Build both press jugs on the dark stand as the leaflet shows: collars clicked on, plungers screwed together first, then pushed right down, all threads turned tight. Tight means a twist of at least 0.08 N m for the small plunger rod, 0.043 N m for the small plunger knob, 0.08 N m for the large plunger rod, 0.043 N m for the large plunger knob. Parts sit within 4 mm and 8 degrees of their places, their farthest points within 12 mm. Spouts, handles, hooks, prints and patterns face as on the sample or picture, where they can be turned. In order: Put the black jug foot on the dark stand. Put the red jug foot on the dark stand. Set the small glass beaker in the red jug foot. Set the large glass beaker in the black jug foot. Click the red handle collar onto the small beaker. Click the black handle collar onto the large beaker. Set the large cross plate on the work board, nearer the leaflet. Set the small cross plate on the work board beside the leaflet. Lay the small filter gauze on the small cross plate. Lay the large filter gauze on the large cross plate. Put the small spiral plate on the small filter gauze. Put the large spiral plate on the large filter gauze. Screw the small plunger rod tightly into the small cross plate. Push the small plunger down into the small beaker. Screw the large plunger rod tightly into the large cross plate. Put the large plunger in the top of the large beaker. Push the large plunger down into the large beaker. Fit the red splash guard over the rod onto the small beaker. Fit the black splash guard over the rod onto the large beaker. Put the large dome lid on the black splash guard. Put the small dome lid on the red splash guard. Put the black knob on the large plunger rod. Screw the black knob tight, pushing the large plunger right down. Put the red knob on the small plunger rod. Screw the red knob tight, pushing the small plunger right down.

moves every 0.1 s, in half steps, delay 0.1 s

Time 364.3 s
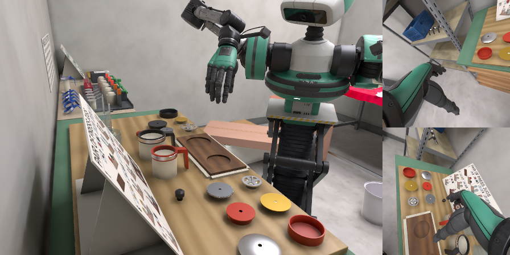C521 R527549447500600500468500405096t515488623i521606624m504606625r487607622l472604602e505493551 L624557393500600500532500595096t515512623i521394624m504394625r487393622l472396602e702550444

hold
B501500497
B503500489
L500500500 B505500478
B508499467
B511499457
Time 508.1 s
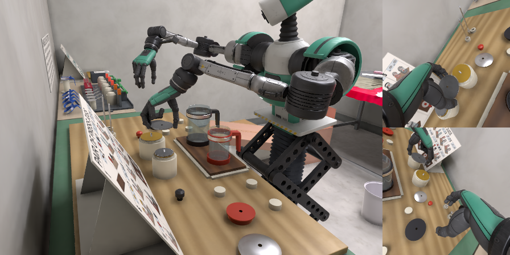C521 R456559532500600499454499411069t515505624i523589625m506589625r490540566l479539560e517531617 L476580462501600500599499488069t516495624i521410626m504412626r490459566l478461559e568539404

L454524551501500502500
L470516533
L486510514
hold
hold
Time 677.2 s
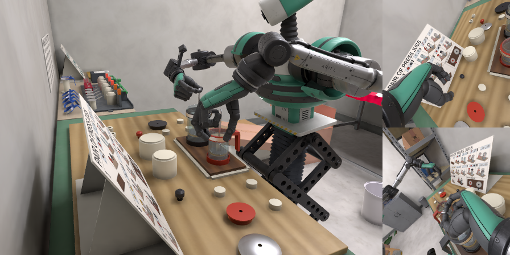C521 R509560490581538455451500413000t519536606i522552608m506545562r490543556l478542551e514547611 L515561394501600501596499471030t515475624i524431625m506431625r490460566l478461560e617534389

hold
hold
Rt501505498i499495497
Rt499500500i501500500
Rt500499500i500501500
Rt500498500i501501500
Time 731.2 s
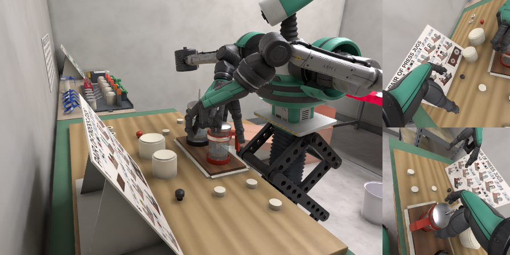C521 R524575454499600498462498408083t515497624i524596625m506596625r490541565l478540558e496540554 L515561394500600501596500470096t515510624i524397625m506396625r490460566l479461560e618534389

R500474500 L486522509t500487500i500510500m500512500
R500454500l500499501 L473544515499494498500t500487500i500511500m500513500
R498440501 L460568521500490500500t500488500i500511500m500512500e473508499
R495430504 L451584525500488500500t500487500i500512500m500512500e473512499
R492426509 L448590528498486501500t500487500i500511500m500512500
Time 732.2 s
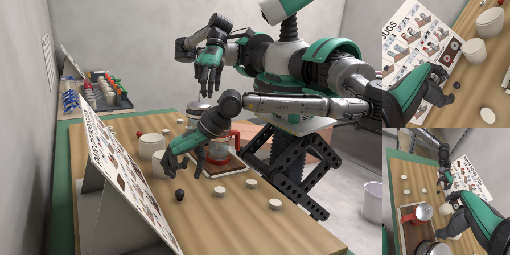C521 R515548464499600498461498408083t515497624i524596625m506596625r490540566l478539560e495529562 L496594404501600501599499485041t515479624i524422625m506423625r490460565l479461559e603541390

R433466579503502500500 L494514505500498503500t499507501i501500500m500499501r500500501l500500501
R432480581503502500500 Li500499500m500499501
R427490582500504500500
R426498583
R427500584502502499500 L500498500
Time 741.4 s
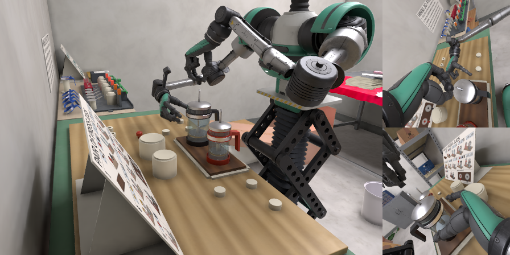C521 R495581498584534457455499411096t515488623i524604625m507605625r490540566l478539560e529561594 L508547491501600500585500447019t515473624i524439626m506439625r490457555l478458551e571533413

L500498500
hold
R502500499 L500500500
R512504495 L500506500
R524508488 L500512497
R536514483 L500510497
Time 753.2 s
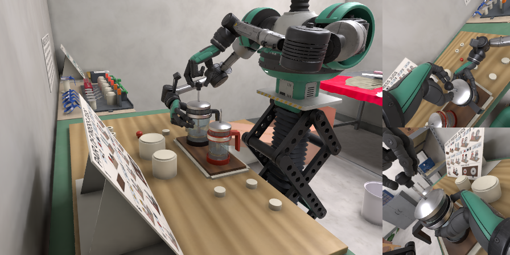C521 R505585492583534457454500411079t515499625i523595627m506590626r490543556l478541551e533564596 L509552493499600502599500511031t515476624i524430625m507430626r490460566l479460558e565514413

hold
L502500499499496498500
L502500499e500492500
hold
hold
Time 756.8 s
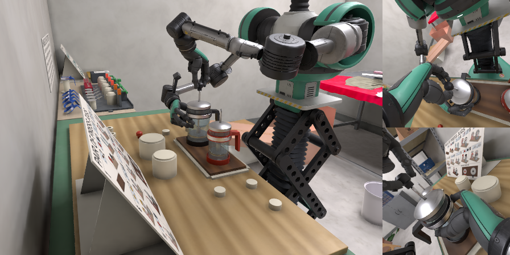C521 R505585492583534457454500411079t515499625i524595627m506590626r490543556l478541551e533564596 L509553493501600500452500412026t515473624i524432625m506433625r490459556l478459551e558520423

L500498500501394502500r500501506l500501504
Rt503551492i501490501 L500498500501390502500l500500503
L498498501501392502500l500500502
L498498501501394502500r500500502
L498498501503396500500r500500502l500500502
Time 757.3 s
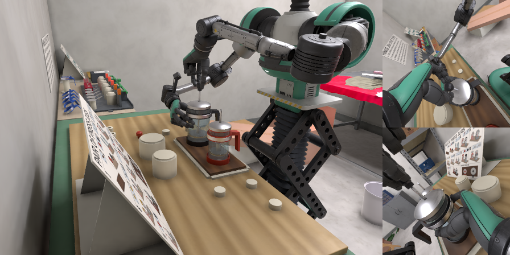C521 R505585492583534457454500411079t515499625i524595627m506590626r490543556l478541551e533563596 L509553493501600500552500414032t515477624i524430625m506430625r490460563l478461557e573517407

L500498500503396500500
L500500500500394500500r500500502l500500502
L500500500500392500500
L500498503500402500500l501500501
L500500503500418500500
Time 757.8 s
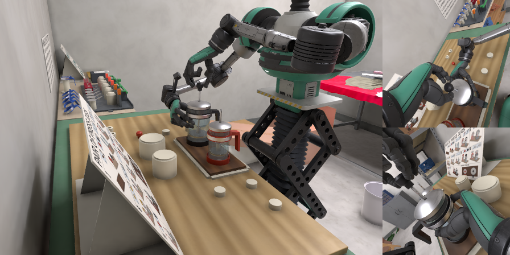C521 R505585492583534457454500411079t515499625i524595627m506590626r490543556l478541551e533563596 L509553493500600501599500484032t515477624i524430625m506430625r490460566l478461559e569514410

L500500500497446500500
L500500497497476500500
L502500499499494498500
hold
Lt500499500i500501500
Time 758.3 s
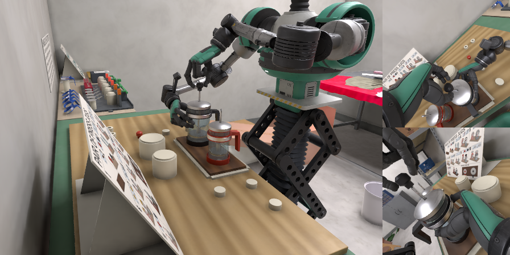C521 R505585492583534457454500411079t515499625i524595627m506590626r490543556l478541551e533563596 L509553493499600501597501525032t515477624i524430625m506430625r490460566l479461559e561513418

Lt500495500i500505500m500505500
Li500505500
L500500500500506500500t500495500i500505500m500505500
L500500500500512500500t500499500i500501500m500501500
L500500500500528500500t501488497i499506498m500505498r500499499l500500499
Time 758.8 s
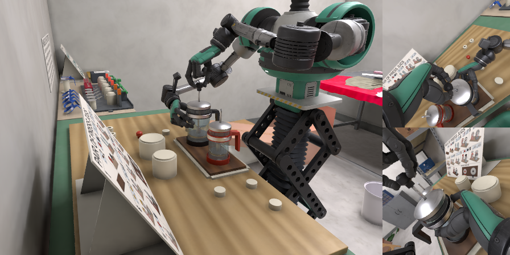C521 R505585492583534457454500411079t515499625i524595627m506590626r490543556l478541551e533563596 L509553493500600501597500522022t515472624i524435626m506435625r490460566l479461559e562513417

L500498500500550500500t503475491i498512496m499511495r500500497l500500497e531498466
L500498500500572500500t503473490i498513496m499513495
L500498497500594500500i498512496m499513495r500500497
L502498499500604500500t502474489i498513495m500514494r500500497l501499498
L500498500501606502500t502475491i498513496m500513495l501499498
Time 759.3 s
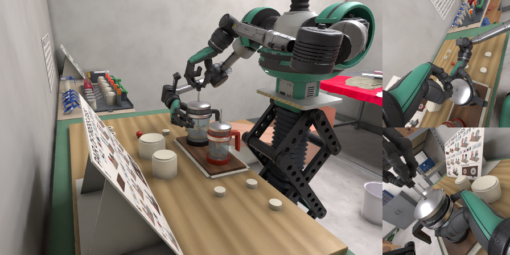C521 R505585492583534457454500411079t515499625i524595627m506590626r490543556l478541551e533563596 L509553493501600500592499462017t516469624i523437625m505436625r491460563l479461557e570514409

L498498501503604500500t501479493i499511497m500512496r500500497l500499498
L500498500502604499500t500480493i499510497m500511496r500500497l500500498
L500498500502606499500t500485495i499507498m500508497l500500498
L500500500500608500500t499489497i499505499m500506498r499499497l500500498
L500500500501610502500t499491498i499504499m500505498l500499498e446506553
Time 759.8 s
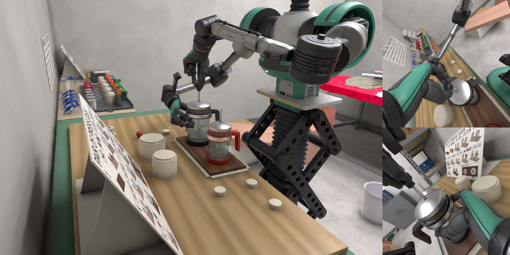C521 R505585492583534457454500411079t515499625i524595627m507590626r490543556l478541551e533563596 L509553493501600500522500402017t516469624i524438625m506436625r491460559l479460553e570520409

L500500500500610500500t499492498m500504498
L500500500500602500500t499492498i500503499r500499499l500499499
L500500500500586500500t499493498r500498499
L500500500500560500500t500492498
L502500499498528501500t500491498i499504499m500506498
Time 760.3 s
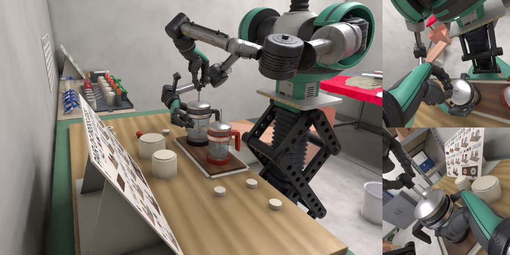C521 R505585492583534457454500411079t515499625i524595627m507590626r490543556l478541551e533564596 L509553492501600501438501421019t514470624i524438625m506435625r490458556l478458551e556520426

Lt500489497
hold
Lt500488497i499505499m500507498
Lt500494498i500503499m500504498
Lt500499500i500501500m500501500
L500500500500496500500t500501500i500499500m500499500
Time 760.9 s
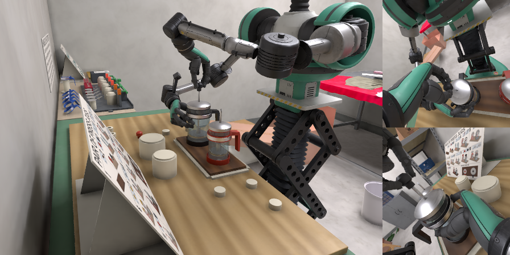C521 R505585492583534457454500411079t515499625i524595627m507590626r490543556l478541551e533564596 L509553492500600500433500426019t514470624i524438625m506435625r490457556l478458551e554520428

L500500500500490500500t500501500i500498500m500498500
L500500500500476500500t500502500i500497500m500497500
L501500502500456500500t500503500i500497500m500497500e523500465
L501500502500432500500t501505500i500495500m500496500r500502502l500501501
L503498500500410500500i500495500m500498500r500502506l500500503
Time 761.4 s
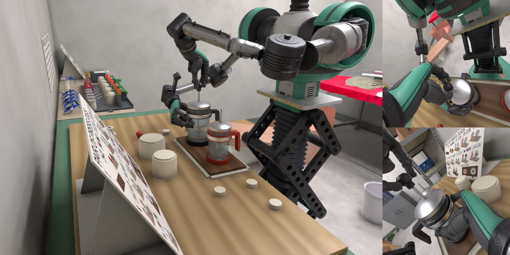C521 R505585492583534457454500411079t515499625i524595627m507590626r490543556l478541551e533564596 L509553493501600499453500411026t514474624i524434625m506432625r490458556l478458551e557520424

L502498499500396500500r500500505l500501503
L500498500501390502500r500500503l501503504e560486437
L500498503501392502500r500500502l501502505
L500498503503394500500r500500502
L500500500503396500500r500500503
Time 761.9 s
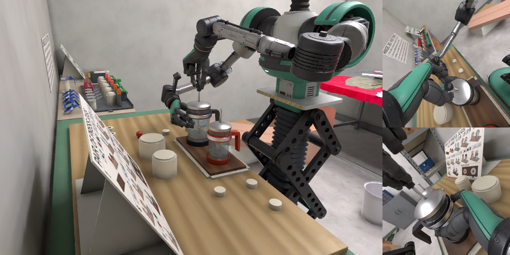C521 R505585492583534457454500411079t515499625i524595627m507590626r490543556l478541551e533563596 L509553493501600500545499411032t515477624i524430625m506430625r490459562l479461557e571518409

L500498500501396502500l500500502e503486495
L500498500500394500500r500500502l500500501
L498500501500392500500
L498498501500396500500r500501501
L500500503500412500500
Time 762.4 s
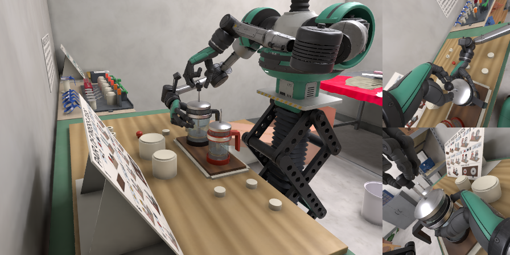C521 R505585492583534457454500411079t515499625i524595627m507590626r490543556l478541551e533564596 L509553493500600501599500486032t515477624i524430625m506430625r490459565l479461559e570514409

L500500500498434501500
L502500499497464500500
L502500499499488498500
hold
hold
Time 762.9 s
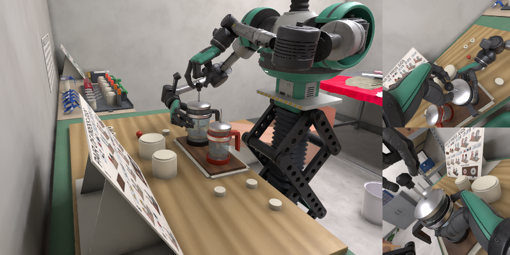C521 R505585492583534457454500411079t515499625i524595627m507590626r490543556l478541551e533564596 L509553493499600501597500525032t515477624i524430625m506430625r490460566l479461559e561513417

Lt500496500i500504500m500504500
L500500500500502500500t500495500i500505500m500505500
L500500500500508500500i500505500m500505500
L500500500500518500500t500496500i500504500m500504500
L500498500500536500500t500496499m500502499e522496476
L500498500500558500500t501485496i499507498m500507497r500499498l500500498
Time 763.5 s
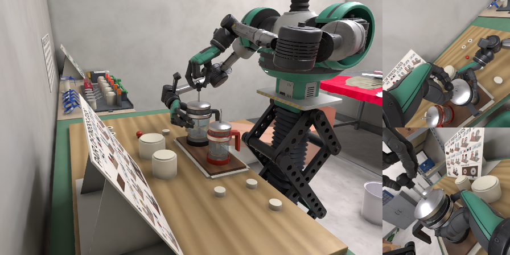C521 R505585492583534457454500411079t515499625i524595627m507590626r490543556l478541551e533564596 L508553493500600501598500519022t515472624i524435625m506436625r490460566l479461559e562514416

L500498500500582500500t502474490i498513495m500512494r500500497l501500497
L500498500500600500500t503474490i498514495m500512495r500500497
L500498500500606500500t503475491m500512495r500500497l501499497
L500498500501604502500t502478492i498512496m500511496r500500497
L500498500503604500500t502480493i497511497m499510496r500500497l500500498
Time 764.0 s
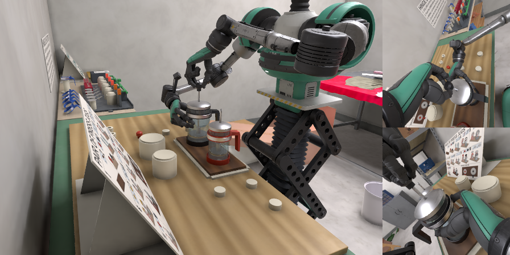C521 R505585492583534457454500411079t515499625i524595627m507590626r490543556l478541551e533564596 L509553493501600500584499446017t515469624i525437625m506437624r490460562l479461556e572516407

L500498500502604499500t502484495i498509497m499508497r500500497l500500498
L500500500500606500500t501486496i498508498m499507498l500500498e464516532
L500500500501610502500t501487497i499508498m500506498r500499497l500499498
L502500499501610502500t501488497i499507498l500499498
L502500499500608500500t501489497i499506498m501505498
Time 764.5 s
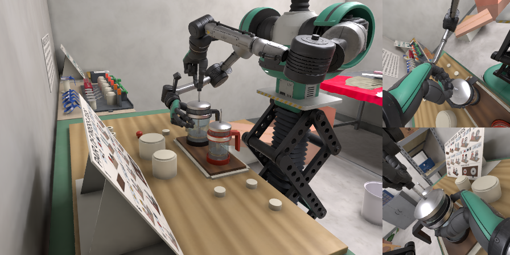C521 R505585492583534457454500411079t515499625i524595627m507590626r490543556l478541551e533564596 L509553492501600500504500400018t515470624i524436625m505437625r490460558l479460553e566520413

L500500500500596500500t501491498i499505499m500504499r499499499l500499499e446488569
L500500500500578500500t501493498
L500500500497548500500i499504499m500503499r499499499
Lt500494499i499504499r500498499
Lt500495499r500499500
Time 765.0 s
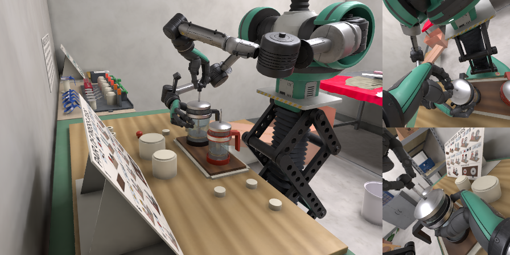C521 R505585492583534457454500411079t515499625i524596627m507590626r490543556l478541551e533563596 L509553492501600500434501425019t515470624i524436626m506437625r490458556l478459551e555519428

Lm500502499
Li499503499
Lt500498500i500501500m500501500
L500500500500498500500t500501500i500499500m500499500
L500500500500494500500t500501500i500499500
L503500500500486500500t500502500i500498500m500498500
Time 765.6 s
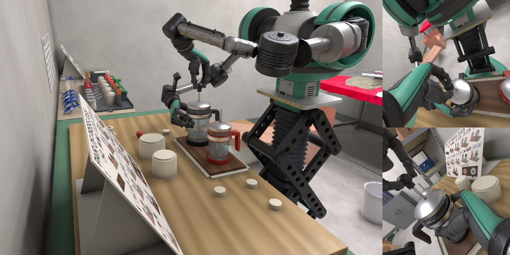C521 R505585492583534457454500411079t515499625i524596627m507591626r490543556l478541551e533563596 L508553492501600499434500425021t515472625i524435626m506436625r490457556l478458551e554519429

L503500500501468502500t500502500i500498500m500497500
L500500500501446502500t500504500i500495500m500495500
L500498500500422500500t500504500m500495500r500501502l500501504e542504441
L501498502500404500500r500502506l500501503
L501498502501394502500t500501500r500500505l501502506
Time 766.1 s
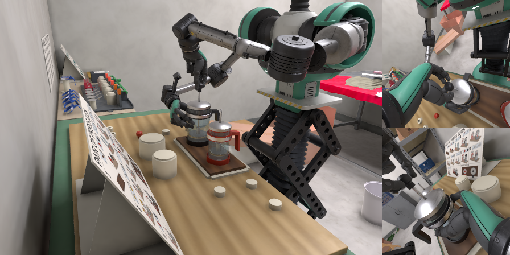C521 R505585492583534457454500411079t515499625i524596627m507591626r490543556l478541551e533563596 L508554492501600499476499403031t515476625i524430626m506431625r490458558l478459553e560520420

L501498502503390500500r500501503l501501504e559482440
L500498500503392500500r500500502l500500503
L500496500501394502500r500500502l500500502
L498498501500396500500r500500502e514486486
L498498501500396500500r500500502
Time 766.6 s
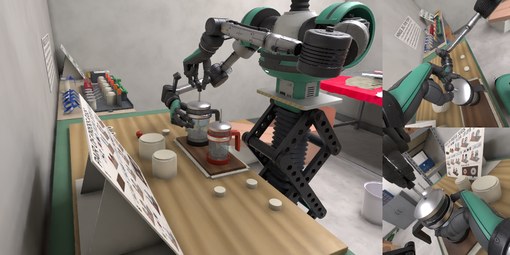C521 R505585492583534457454500411079t515499625i524595627m507591626r490543556l478541551e533563596 L509553493501600500567500426032t515477625i524430626m506430625r490459563l478460558e573516407

L498500501500394500500l501500501
L500500500501392502500r500500502
L500500500500402500500r500501501
L500500500500418500500r500501501
L500500500497446500500
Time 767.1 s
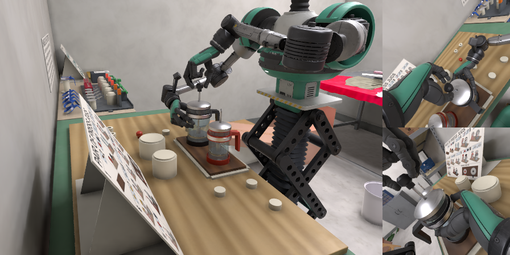C521 R505585492583534457454500411079t515499625i524595627m507591626r490543556l478541551e533564596 L508553493500600502600500508032t515477625i524430626m506430625r490460566l479461560e566514413

L500500500497476500500
L502500499
hold
hold
hold
Lt500496500i500504500m500504500
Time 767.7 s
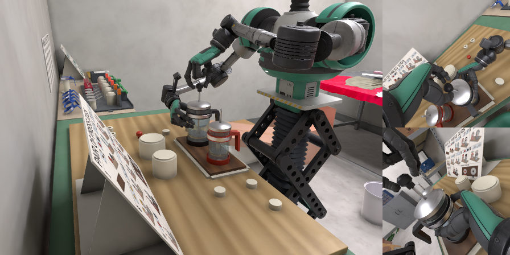C521 R505585492583534457454500411079t515499625i524595627m507591626r490543556l478541551e533564596 L508553492499600501597500525032t515477625i524430626m506430625r490460566l479461560e561513417

L501500502500502500500t500494500i500506500m500505500
L501500502500508500500i500506500m500505500
L500500500500516500500t500495499i499503499m500502499
L500498500500536500500t501484495i499508497m500507497r500500498l500500498e522496476
L500498500500558500500t503475491i498511496m500512495r500500497
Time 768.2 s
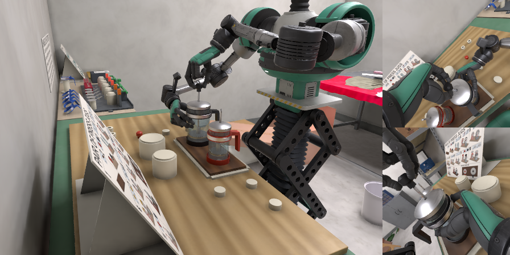C521 R505585492583534457454500411079t515499625i524596627m507591626r490543556l478541551e533564596 L508554493500600501599500516021t515471624i524436625m506435625r490460566l479461560e562514416

L500498497500582500500t503474490i498512496m500513495r500500497l501500497
L500496497500600500500t502474490i498512496m499514494r500500497
L500496500500606500500t502475490r500500497l501500498
L500498500501606502500t501478492i498511497m499512495r500500497l500500498
L498498501503604500500t501480493i499510497m500511496r500500497l500500498
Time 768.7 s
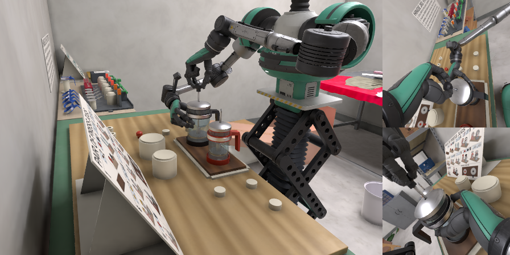C521 R505585492583534457454500411079t515499625i524595627m507591626r490543556l478541551e533564596 L509554493501600499579499439017t516469624i523438624m505436625r490460561l479460556e573515407

L500498500502604499500t501482494i499509497m501509496l500500498
L500498500502606499500t500484495i499507498m501508497r500499497l500499498
L501498502502608499500t500486496i499506498l500499498e450510547
L500500500500610500500t500488496m500507497l500499498
L500500500500610500500i499505499m500506498r500499499
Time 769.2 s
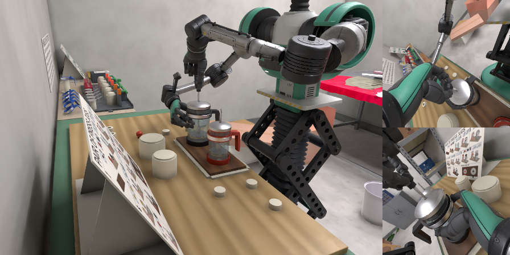C521 R505585492583534457454500411079t515500625i524596627m507591626r490543556l478541551e533564596 L509554492501600500494500400018t515469624i524438625m506436625r490459557l479459552e567520413

L500500500500596500500t500488497l500499499
L500500500500576500500t500486496m499507497r499499499
L502500499500548500500i499506498r499499499
Lt500487496r499499499
Lr500498499
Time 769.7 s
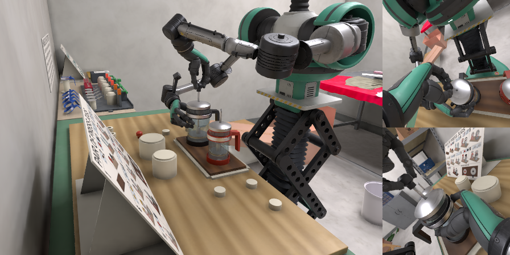C521 R505585492583534457454500411079t515500625i524596627m507591626r490543556l478541551e533564596 L508554492501600500433501426018t515469624i524438625m506436625r490458556l478458551e555520428

hold
Lt500488497i499505499m500506498r500499500
Lt500495499i500502500m500503499r500501500
Lt500501500i500499500m500499500
Rt501550492i500489501m499481498 L501500502500494500500t500501500m500499500e503494495
L501500502500484500500t500502500i500498500m500498500
L500498500500466500500t500502500i500497500m500498500
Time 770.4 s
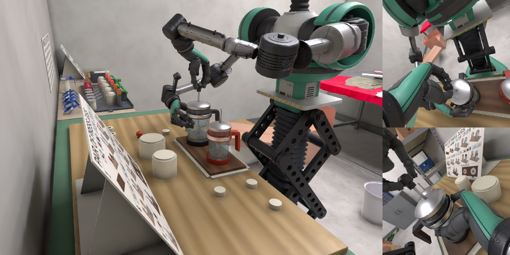C521 R505585492583534457454500411079t515500625i523596627m507591626r490543556l478541551e533564596 L508554492501600500434501425021t515471624i524437625m506434625r490458556l478458551e555519428

L500500500500446500500t500504500i500496500m500496500
L502500499500424500500m500497500
L502498499500404500500i500497500r500501502l500501502e556500430
L501496502500394500500r500501503l501502503
L501498502501392502500t500501500i500498500r500501507l501502505
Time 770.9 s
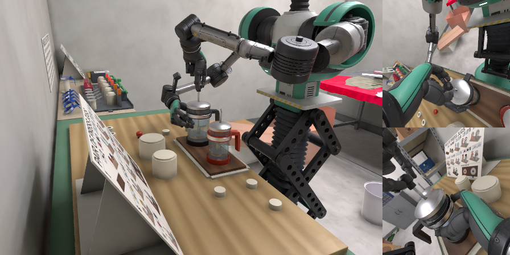C521 R505585492583534457454500411079t515499625i523596627m507591626r490543556l478541551e533563596 L508554492501600499485500401029t515475624i524432625m506430625r490458556l478459552e563521416

L498498501501392502500m501499500r500501506
L500498500501394502500
L500498500501394502500r500501503l500500502e514488488
L500498500500392500500r500500502
L498500501502390499500r500500502l500500502
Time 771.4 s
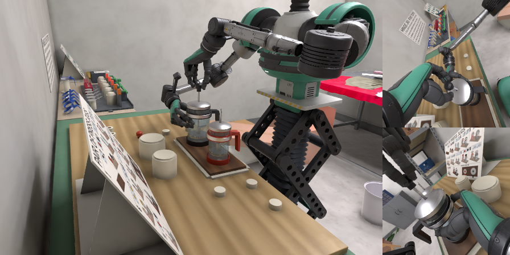C521 R505585492583534457454500411079t515499625i523596627m507591626r490543556l478541551e533564596 L509554492501600500580500440031t515476624i524430625m507429625r490460564l479461557e573516407

L498500501500390500500l500500502
L498500501500402500500r500500501
L500500500498420501500e452482548
L500500500498450501500
L500500500497478500500
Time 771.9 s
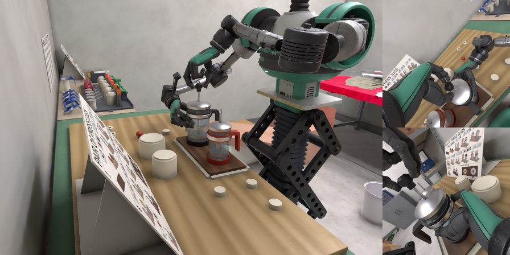C521 R505585492583534457454500411079t515499625i523596627m507591626r490543556l478541551e533564596 L508554493500600502599500516031t515476624i524430625m507429625r490460566l478461559e563514415

hold
hold
Lt500499500m500501500
L500498500500502500500t500496500i500504500m500505500
L500498500500508500500
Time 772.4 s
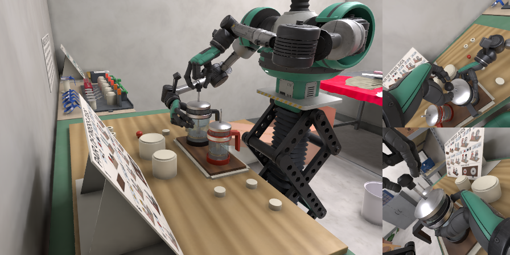C521 R505585492583534457454500411079t515499625i523596627m507591626r490543556l478541551e533563596 L508554492500600500597500525031t515476624i524430625m507430625r490460566l478461559e561513418

L502500499500518500500t500496500m500505500
L502500499500538500500t500496500i500504500m500504500
L500498500500558500500t501491498i499504499m500505498r500500499l501500499
L500498500500582500500t502476492i498511497m499511495r500500497l501500498e547504456
L500498500502598499500t504465484i497517494m499516492l501500497
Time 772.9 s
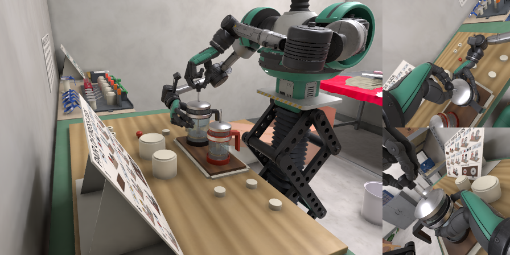C521 R505585492583534457454500411079t515499625i523596627m507591626r490543556l478541551e533563596 L508554493500600500600500491019t515470624i524435625m507437625r490460566l479461559e566514413

L499498498502604499500t503470487i498515495m499514494r500500497
L500498500501606502500t503473489r500500497l501500498
L501498502501606502500t502476491i498514496m499512495r500500497l500500498
L501498502500604500500t501480493i499511497m500510496r500500497l500500498
L500500500500606500500t501484495i499509498m500507498r500500497l500500498
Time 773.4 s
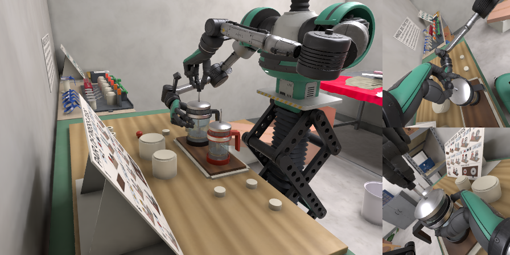C521 R505585492583534457454500411079t514499625i523596627m507591626r490543556l478541551e533564596 L509554492501600500550500414017t515468624i523435625m506437624r490460561l479461555e573517407

L500500500502608499500t500488496i499507498m500506498l500499498
L500500500502610499500t500490497i499506498m500505498r500499498l500499498e442506562
L500500500500610500500t500492498i499505499r500499498l500499498
L500500500498596501500t500491497i499506498
L500500500500576500500t501488496i499507498m500506498r499499499l500499499
